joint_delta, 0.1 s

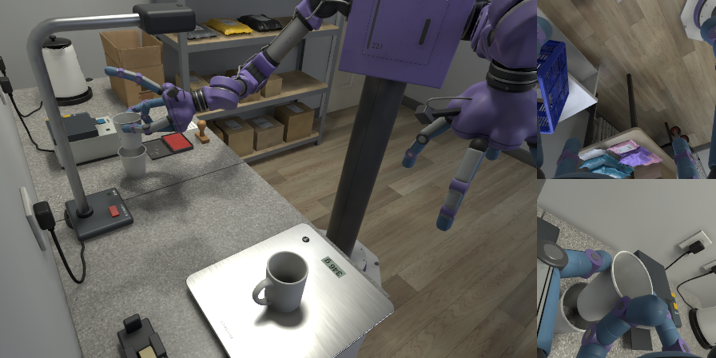R joints 4 37 107 126 87 -49, 623 -648 178, 54 -80 -25, -83 -56 0, 54, tips 0 -36 177, 139 0 161, 0 38 179, 26 0 113. L joints 91 -11 16 56 -151 137, 760 145 310, -10 14 -99, -42 -90 -8, 195, tips 0 110 179, 110 0 179, 0 -110 179, -110 0 179. Camera 1323 -65 642, -78 -20 -60, -30 95 8

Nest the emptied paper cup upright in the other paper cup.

R487464465446440557485t500505498i500500500m500492497r500500500 L499500503503496503500
